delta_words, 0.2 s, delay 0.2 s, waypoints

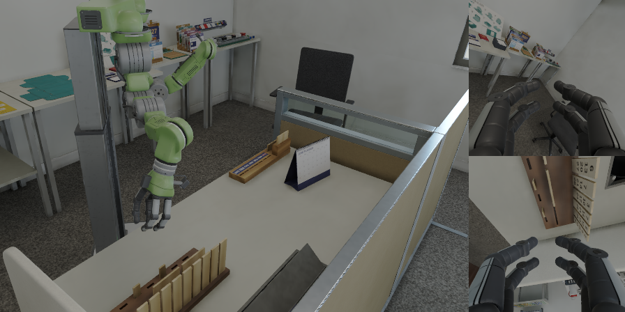R -211 669 821, -29 91 -29, 63 -5 -78, 26, tips 18 -21 146, 18 21 147, -18 21 147, -18 -21 146. L -129 491 2103, -6 15 99, 81 -58 14, 20, tips 19 18 147, 18 -18 147, -18 -18 147, -18 18 147. Base. Camera 939, 2 48 88, 100 -4 0

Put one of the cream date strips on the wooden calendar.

R left 6 down 2 near 4 ccw 1 open 1t500500500i500500500m500500500r500500500 L left 8 up 4 near 4 tipaway 0 close 1i500500500m500499500r500501500 B443443597
